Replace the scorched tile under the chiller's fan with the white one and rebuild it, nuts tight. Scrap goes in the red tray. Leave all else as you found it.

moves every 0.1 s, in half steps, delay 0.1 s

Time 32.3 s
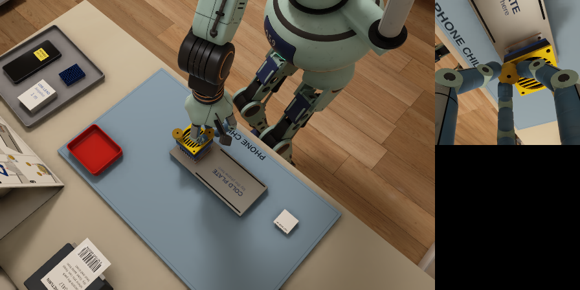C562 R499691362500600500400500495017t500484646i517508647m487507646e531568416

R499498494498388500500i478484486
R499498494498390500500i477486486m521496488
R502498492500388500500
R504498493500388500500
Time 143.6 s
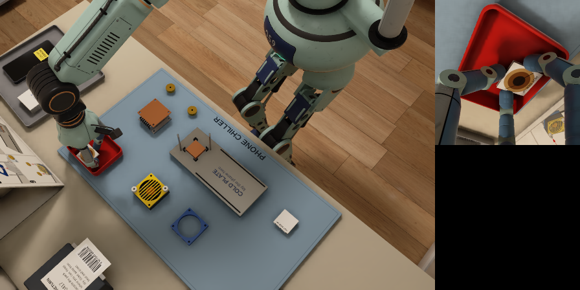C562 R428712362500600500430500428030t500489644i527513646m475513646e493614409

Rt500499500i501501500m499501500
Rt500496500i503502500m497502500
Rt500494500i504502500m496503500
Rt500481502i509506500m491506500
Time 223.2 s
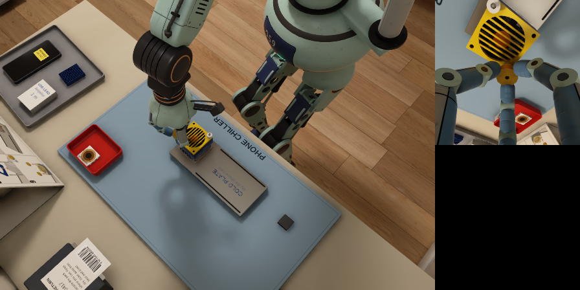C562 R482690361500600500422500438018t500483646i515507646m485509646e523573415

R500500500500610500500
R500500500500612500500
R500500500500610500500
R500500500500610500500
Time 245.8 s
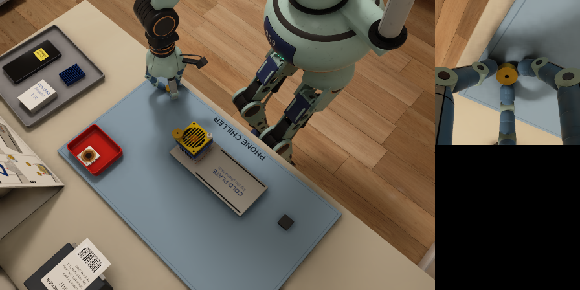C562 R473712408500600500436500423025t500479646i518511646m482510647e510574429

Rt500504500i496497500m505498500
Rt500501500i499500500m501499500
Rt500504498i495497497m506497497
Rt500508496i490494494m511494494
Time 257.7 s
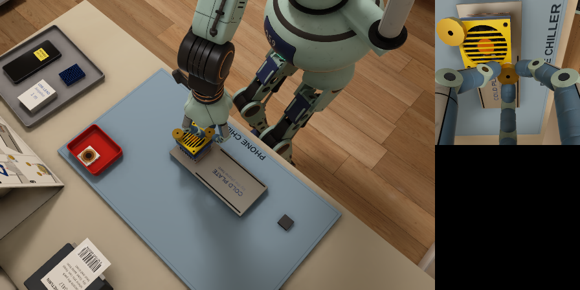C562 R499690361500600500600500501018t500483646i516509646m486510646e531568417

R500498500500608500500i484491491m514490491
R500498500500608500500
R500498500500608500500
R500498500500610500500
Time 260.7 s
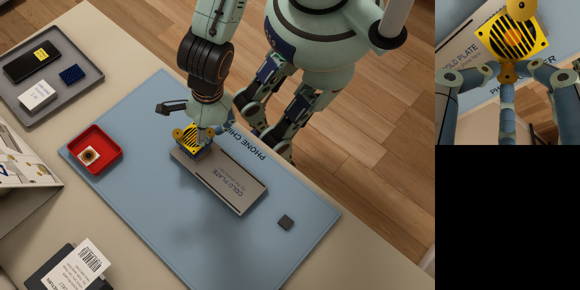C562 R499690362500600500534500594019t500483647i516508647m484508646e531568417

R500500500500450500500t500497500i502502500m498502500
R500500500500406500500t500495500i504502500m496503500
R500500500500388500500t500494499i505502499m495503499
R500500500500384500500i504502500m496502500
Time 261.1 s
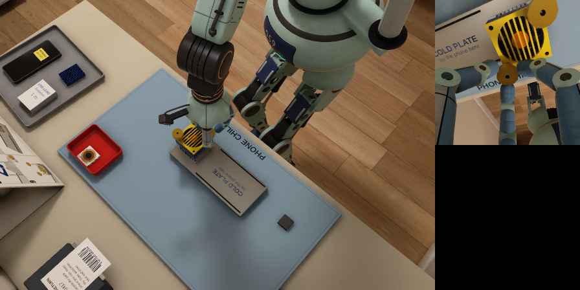C562 R499690362500600500486500599027t500478647i518511647m482511647e531568417

R500500500500384500500t500498500
R500500500500382500500
R500500500500384500500
R500500500500384500500
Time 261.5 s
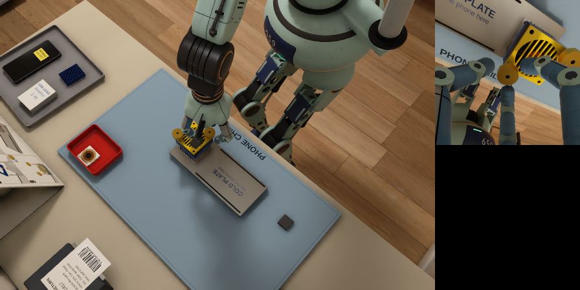C562 R499690362500600500414500552033t500475647i521512647m479512646e531568416

R500500500500384500500
R500500500500384500500
R500500500500384500500
R500500500500384500500
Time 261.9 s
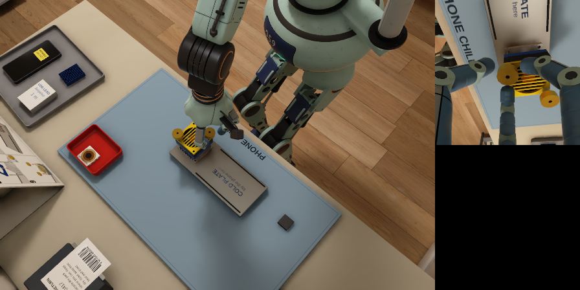C562 R499690362500600500406500466033t500475647i521512647m479512646e531568416

R500500500500386500500
R498500500500384500500
R498500500500382500500
R500500500502384500500
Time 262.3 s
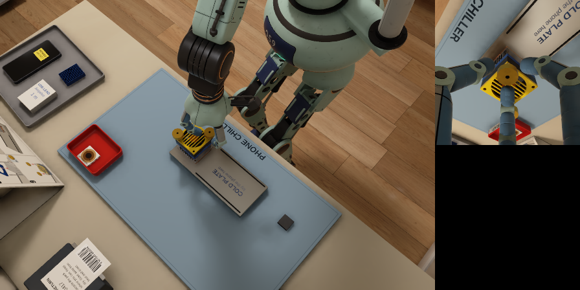C562 R499690361500600500466500406033t500475647i521512647m479512646e531568417

R502500500502384500500
R500500500500384500500
R500500500500384500500
R500500500500382500500
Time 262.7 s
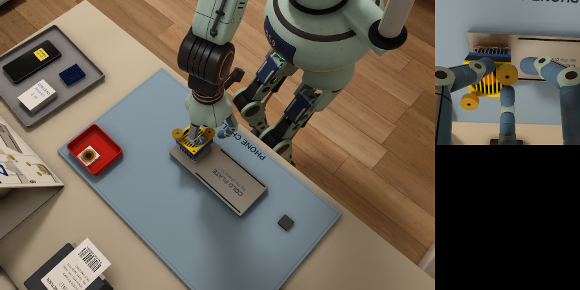C562 R499690362500600500552500415033t500475647i521512647m479512646e531568416

R500500500500384500500
R500500500500384500500
R500500500500384500500
R500500500500384500500
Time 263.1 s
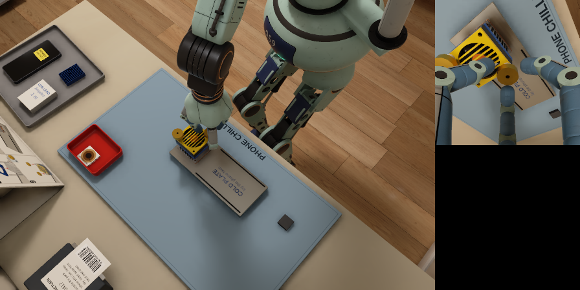C562 R499690361500600500599500487033t500475647i521512647m479512646e531568416

R500500500500384500500
R500500500500394500500
R500500500500434500500
hold
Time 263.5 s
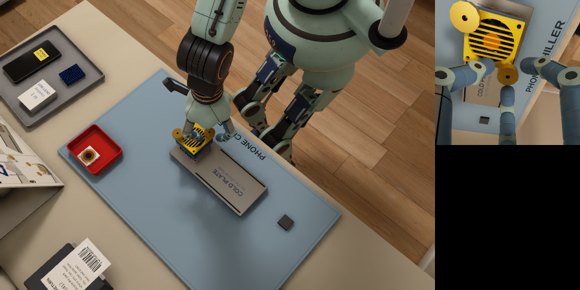C562 R499690361500600500578500562033t500475647i521512647m479512646e531568416

hold
R500500500500500500500
hold
Rt500505500i495497500m504498500
hold
Rt500505500m504498500
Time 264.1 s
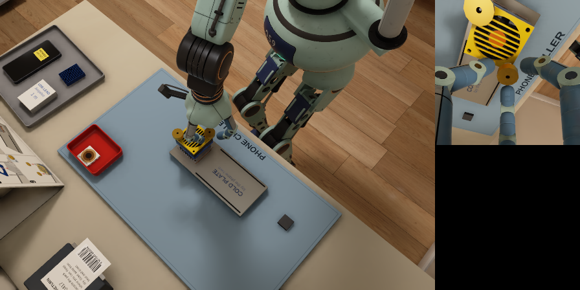C562 R499690361500600500575500566029t500478647i520511647m480511647e531568416

R500500500500502500500t500505500i495497500m504497500
R500500500500510500500t500505500i495497500m504498500
R500500500500550500500t500501500i499500500m504497500
R500500500500592500500t500504498i495497497m504498498
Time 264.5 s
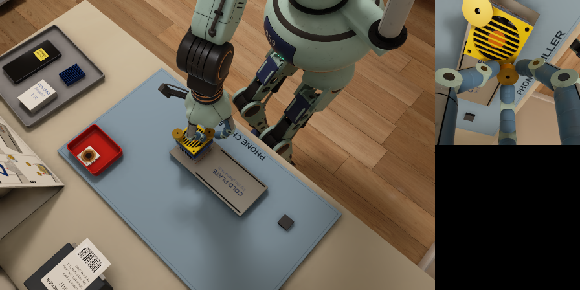C562 R499690362500600500580500559021t500482647i517509648m484510647e531568416

R500500500500612500500t500508495i488494493m509493494
R500500500500616500500t500513494i482491490m515490491
R500500500500618500500t500513494i481492490m515490491
R500498498500616500500m515490491
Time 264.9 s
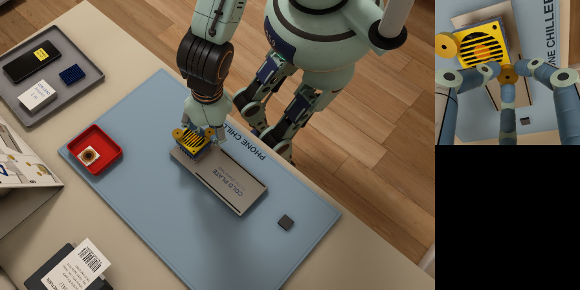C562 R499690362500600500598500479018t500483646i516507646m485509646e531568417

R500498498500616500500
R500498498500616500500
R500498498500614500500i482493491
R498498498500618500500
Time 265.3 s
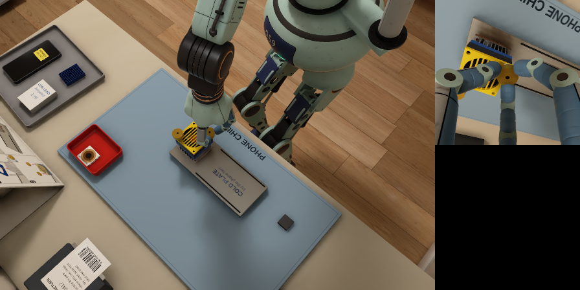C562 R499690362500600500546500411018t500483646i515507646m485509646e531568416

R498498498500618500500
R498498500500618500500
R498500500500614500500
R498500500500616500500
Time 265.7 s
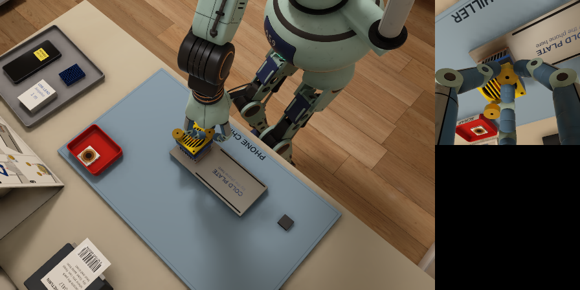C562 R499690362500600500460500408018t500483646i515507646m485509646e531568416

R498500500500618500500
R498500500500618500500i482495491m515489491
R500500500500616500500
R500500502500616500500
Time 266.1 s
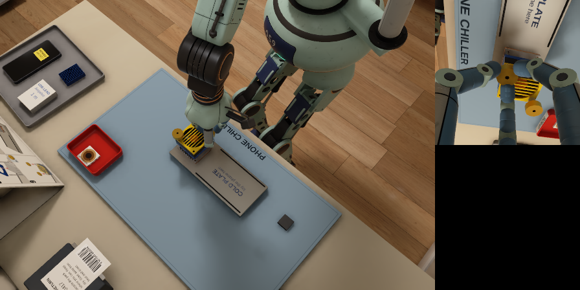C562 R499690361500600500404500474018t500483646i515508646m485509646e531569416

R500498502500616500500
R500500502500618500500
R500500502500618500500
R500498502500614500500
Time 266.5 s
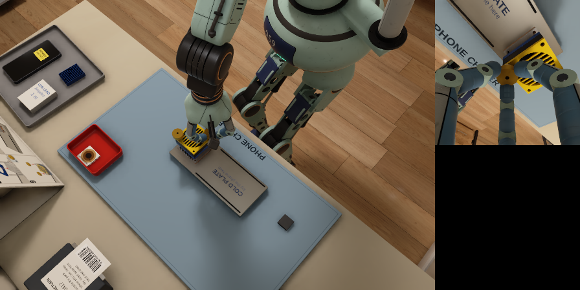C562 R499690361501600500418500558018t500483646i514508646m484508646e531568416

R502498500500616500500
R502500500500614500500
R502500500500616500500
R502498500500608500500
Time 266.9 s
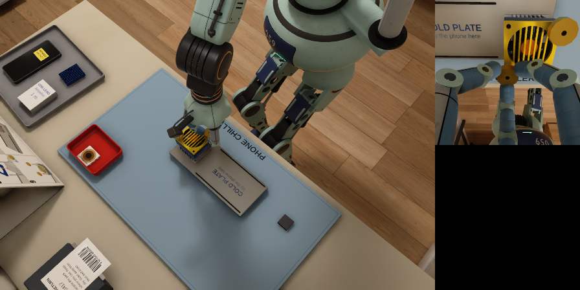C562 R499690361500600499493501600018t500484646i514509646m484508646e531568416

R502498500502568500500
R502498500502522500500
hold
hold
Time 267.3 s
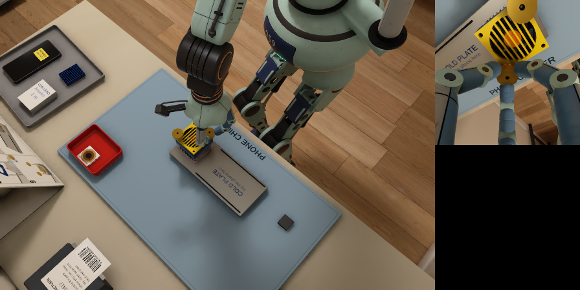C562 R499690362500600500534500594018t500483646i514509646m484508646e531568416

Rt500506497i491496496m509495496
R502500500500490500500t500501500i499500500m501500500
R502500500500452500500t500498500i502501500m498501500
R502500498500412500500t500496500i503502500m497502500
R502500500500392500500t500494499i506503499m495503499
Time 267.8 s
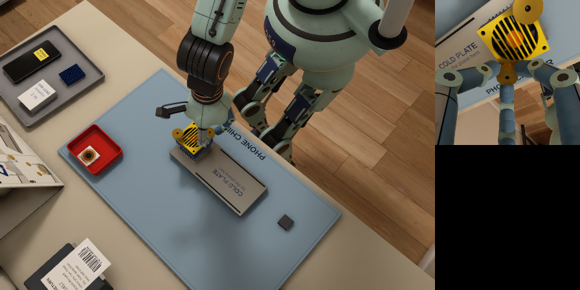C562 R499690362500600500510500599022t500481647i516510647m483509647e531568416

R500500500500388500500t500494500i506503500m496503500
R498500500500390500500t500497500i504502500
R500500500500390500500i501501500
R500500500500390500500
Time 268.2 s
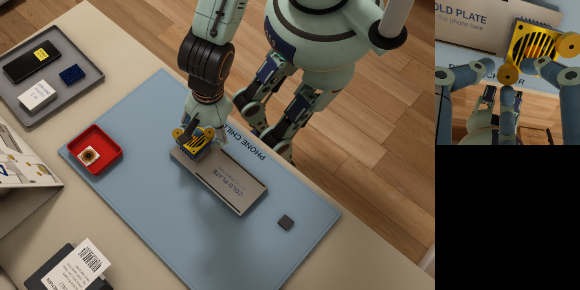C562 R499690361500600500432500574033t500475647i522512647m479512646e531568416

R500500500500390498500
R500500500500390498500
R500500500500390500500
R500500500500390500500
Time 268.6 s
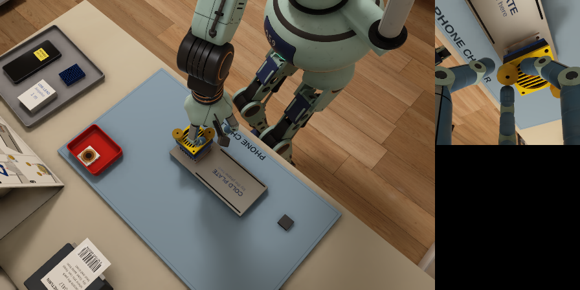C562 R499690361500600500400500498033t500476647i521513646m479512646e531568416

R500500500500390500500
R500500500500388500500
R500500500500390500500
R500500500500390500500
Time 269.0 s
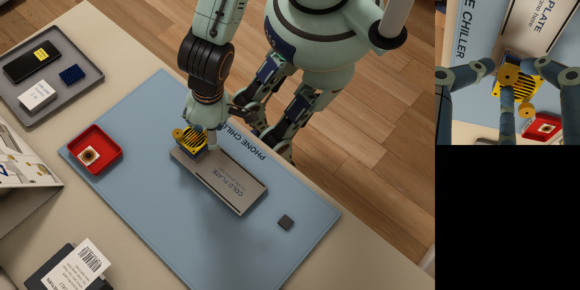C562 R499690362500600500435500424033t500476647i521513646m479512646e531568416

R500500500500390500500
R500500500500388500500
R500500500500388500500
R500500500500390500500
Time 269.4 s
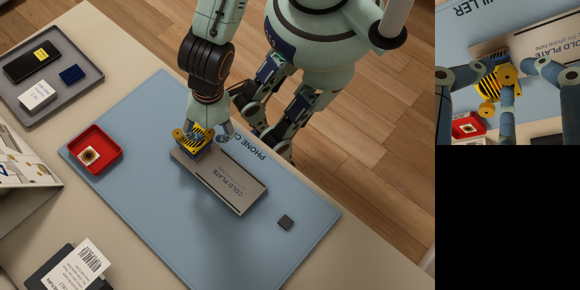C562 R499690362500600500514500401033t500476647i521513646m479512646e531568416

R500500500500392500500
R500500500500390500500
R500500500500390500500
R500500500500388502500
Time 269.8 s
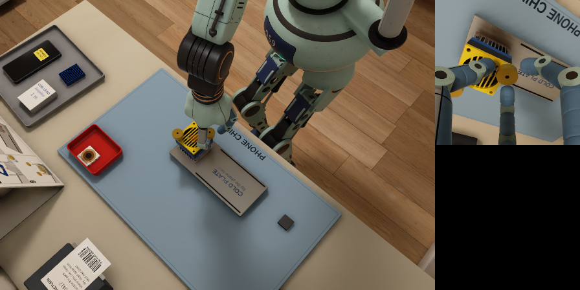C562 R499690362500600500583500444033t500476647i521513646m479512646e531568416

R500500500500390502500
R500498500500390500500
R500498500500390500500
R500500500500390500500
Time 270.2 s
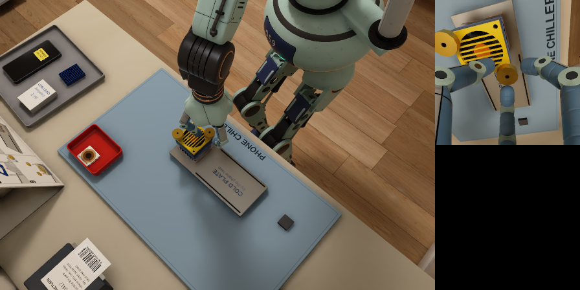C562 R499690362500600500597500525033t500476647i521513646m479512646e531568417

R500500500500398500500
R500500500500438500500
R500500500500476500500
hold
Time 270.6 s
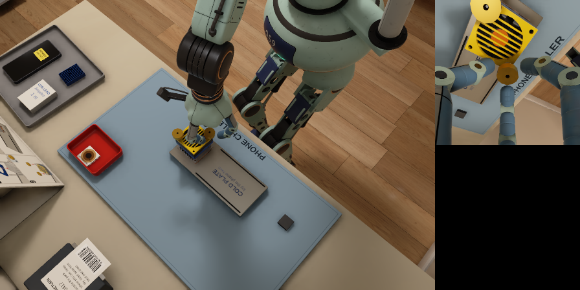C562 R499690362500600500566500575033t500476647i521513646m479512646e531568417

hold
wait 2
R500502500
hold
hold
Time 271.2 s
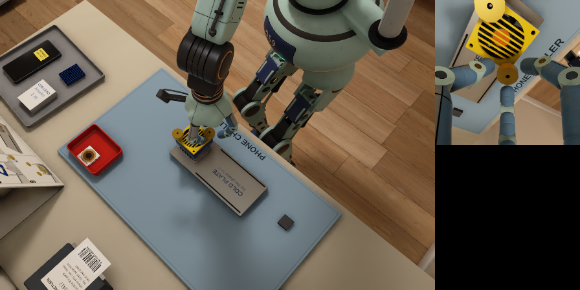C562 R499690361500600500566500576033t500476647i521513646m479512646e531568416

hold
Rt500505500i496498500m504498500
R500500500500502500500
Rt500505500i496498500m504498500
R500500500500508500500t500505500i496497500m504498500
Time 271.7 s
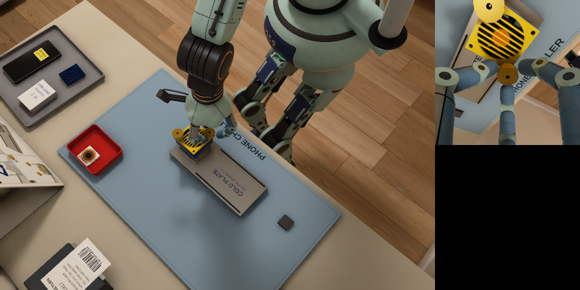C562 R499690361500600500566500575025t500480647i518511646m482510647e531568416

R500500500500548500500t500505500i496497500m504498500
R500500500500588500500t500499500i496497500m504498500
R502500500500606500500t500502499i499500499m501500499
R502500500500610500500t500507497i492498496m506496496
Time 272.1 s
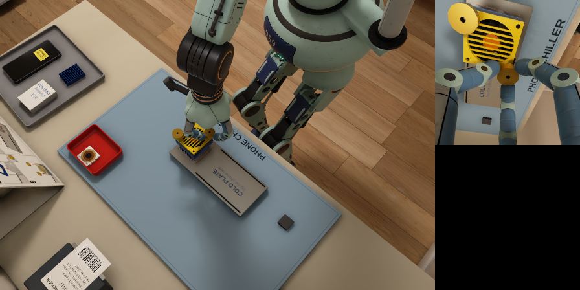C562 R499690362500600500596500529021t500481647i517508647m484510647e531568416

R500500500500612500500t500512495i486495493m512492493
R500500500500610500500t500515493i483492491m515489491
R500500500500610500500i484491491
R500500500500612500500m514489492
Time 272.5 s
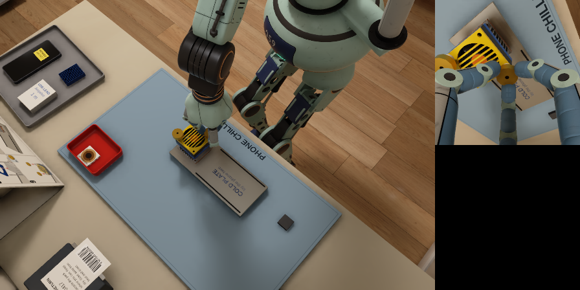C562 R499690362500600500585500447018t500483646i514509646m486510646e531568416

R500500500500610500500i485491492
R500498500500612500500m514488492
R500498500500610500500
R500500500500612500500
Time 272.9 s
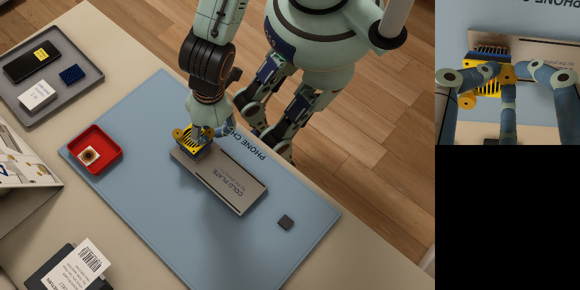C562 R499690361499600500517500401018t500483647i514509646m486510646e531568416

R500500500500610500500
R500500500500610500500
R500500500498612500500
R500500502498610500500
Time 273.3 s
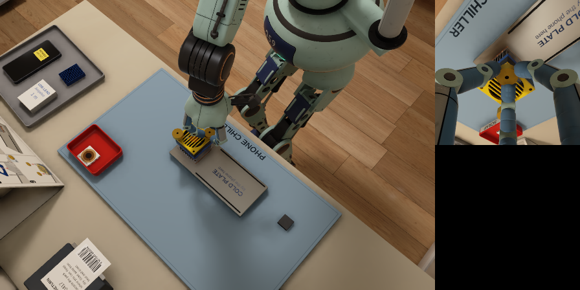C562 R499690361500600500437500422018t500483647i514509646m486509646e531568416

R500500502500610500500
R500500500500610498500i486490491m513487491
R502500500500610500500
R502500500500610500500
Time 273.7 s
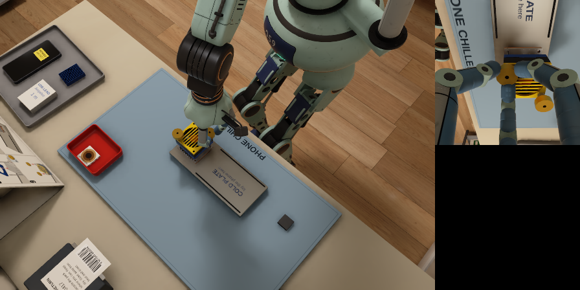C562 R499690361500600500400500495018t500483647i515508646m486509646e531569416

R502500500500610500500
R502500500500610500500
R502500500500608500500
R502500500500610500500
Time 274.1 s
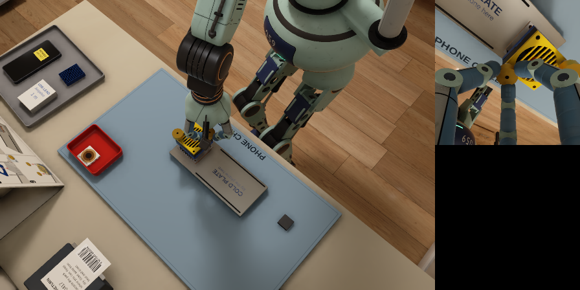C562 R499690362500600500430500571018t500483647i515508646m486509646e531569416

R502500498500610500500
R500500498500610500500
R500500498500612502500m512486492
R500500498500604502500
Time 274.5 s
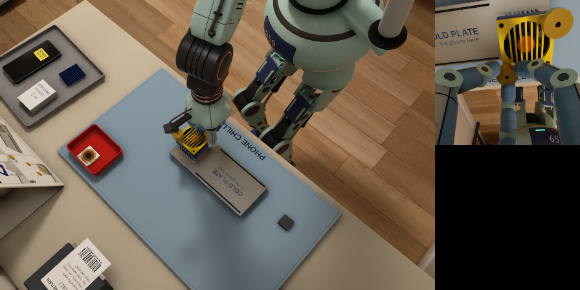C562 R499690362500600500506500600018t500483647i515508646m486509646e531568416

R500500498500566500500
hold
hold
R500500498500500500500
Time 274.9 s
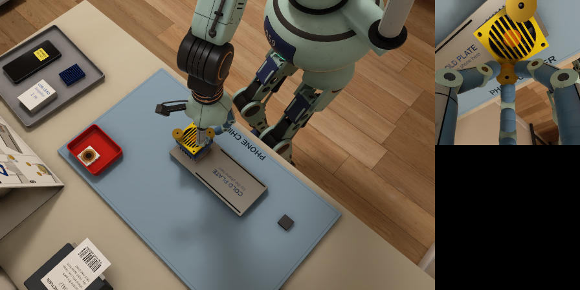C562 R499690362500600500535500594018t500483647i515508646m486509646e531568416

hold
Rt500511495i489493494m510491493
Rt500504498i496498498m503496498
R500500498500490500500t500499500i501500500m499500500
R500500500500452500500t500497500i503501500m497501500
R500500500500410500500t500495500i504502500m496502500
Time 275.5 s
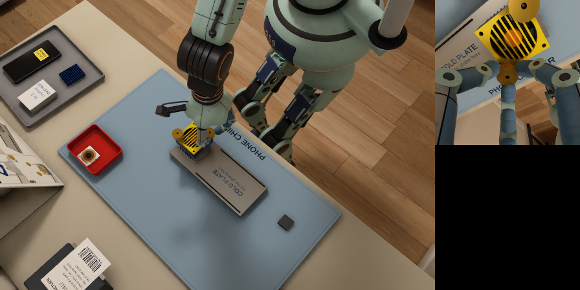C562 R499690362500600500519500598022t500481647i517510646m484510646e531568416

R500500500500392500500t500494500i505503500m494503500
R500500500500388500500i503502500m496502500
R500500500500388500500t500498500
R500500500500390500500
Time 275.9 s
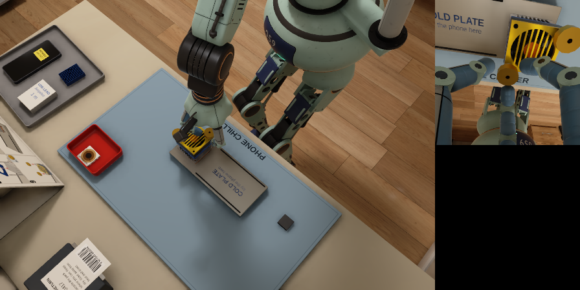C562 R499690361500600500440500580032t500475647i521512646m479512646e531568416

R500500500500388500500
R500500500500390500500
R500500500500388500500
R500500500500388500500
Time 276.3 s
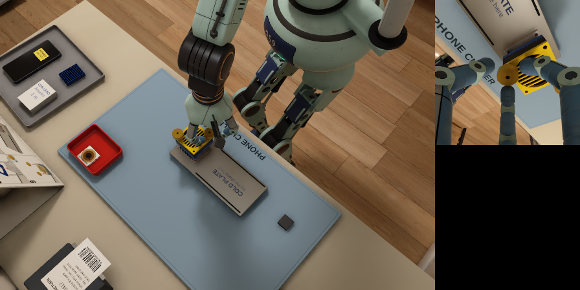C562 R499690361500600500400500508032t500475647i521512646m479512646e531568416

R500500500500390498500
R500500500500388498500
R500500500500388500500
R500500500500388500500
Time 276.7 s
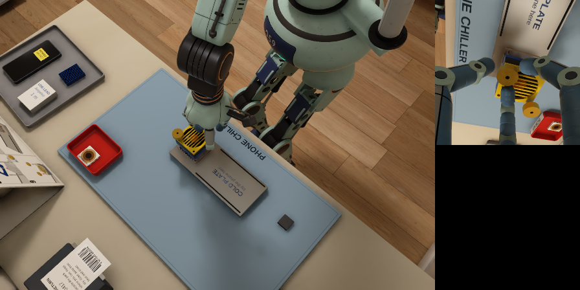C562 R499690362500600500428500431032t500475647i521512646m479512646e531568416

R500500500500386500500
R500500500500390500500
R500500500500390500500
R500500500500388500500
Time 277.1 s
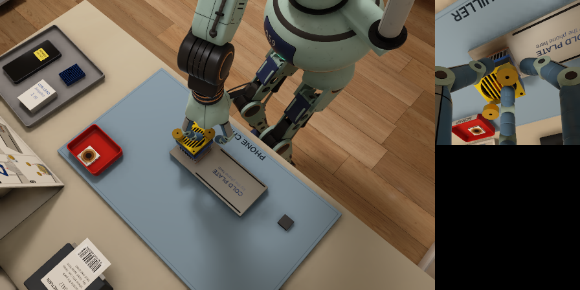C562 R499690361500600500505500400032t500475647i521512646m479512646e531568416

R500500500500390500500
R500500500500388500500
R500500500500388500500
R500500500500388502500
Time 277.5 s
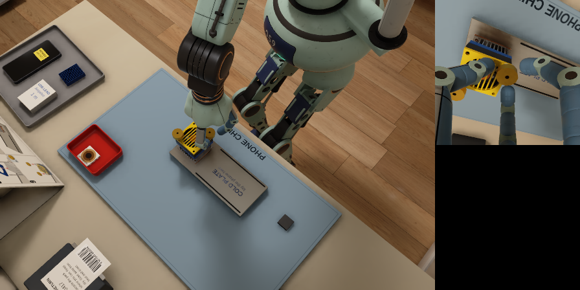C562 R499690362500600500578500438032t500475647i521512646m479512646e531568416

R500500500500390502500
R500500500500390500500
R500500500500390500500
R500500500500390500500
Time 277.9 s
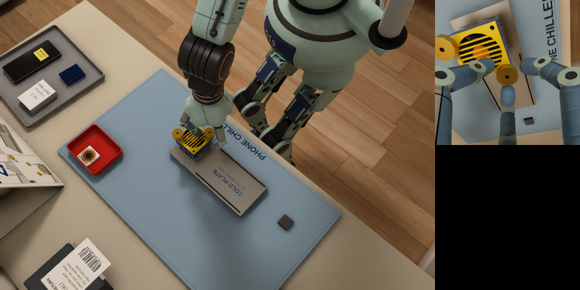C562 R499690362500600500598500518032t500475647i521512646m479512646e531568416

R500500500500388500500
R500500500500396500500
R500500500500434500500
hold
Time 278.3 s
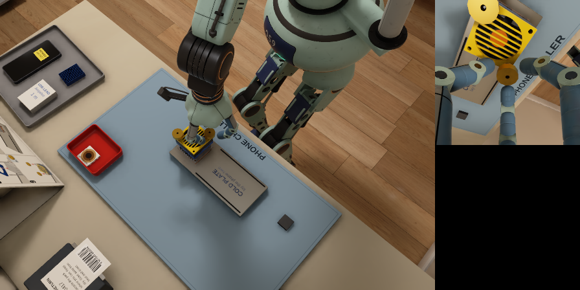C562 R499690362500600500564500577032t500475647i521512646m479512646e531568416

hold
R500500500500500500500
hold
Rt500505500i496498501m503498501
hold
R500500500500502500500t500505500i496498500m504497500
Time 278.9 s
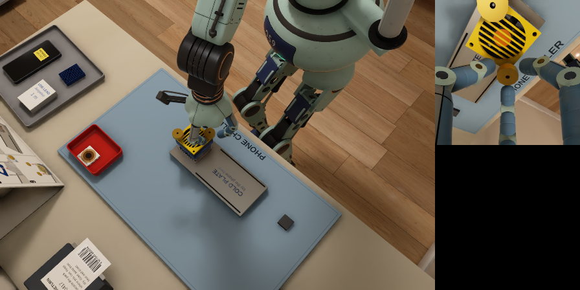C562 R499690361500600500563500578027t500479647i519511647m481511647e531568416

Rt500505500i495497500m505497500
R500500500500510500500t500505500i495497500m505497500
R500500500500548500500t500500499i499499500m505497500
R500500500500590500500t500504498i495497497m504497498
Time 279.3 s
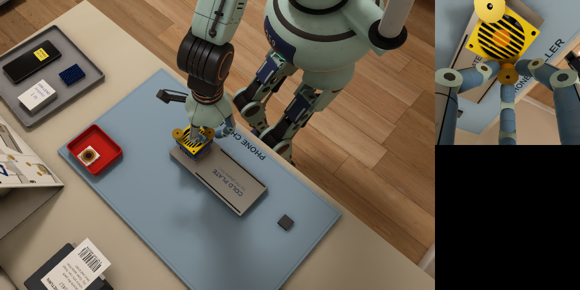C562 R499690361500600500575500566021t500481647i517509648m485510648e531568416

R500502500500610500500t500509496i488495494m509494494
R500500500500614500500t500514494i482492490m514489490
R500500500500614500500t500514494i481492490m515488490
R500500500500612500500
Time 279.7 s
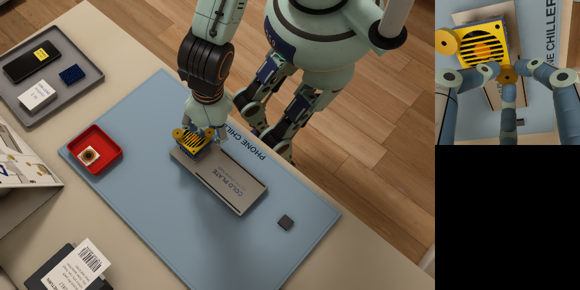C562 R499691362500600500599500487018t500483646i516508647m486510646e531568416

R500498500500614500500
R500498498500616500500i482493490m514487490
R500500498500614500500
R500498500500614500500
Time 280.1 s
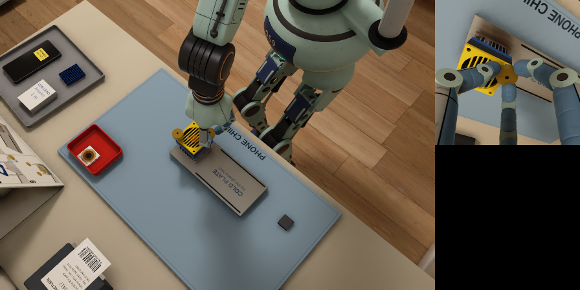C562 R499691362500600500554500416018t500483647i515508646m486510646e531568416

R500498500500614500500
R500500500500612500500
R500500500500614500500
R500500500498614500500
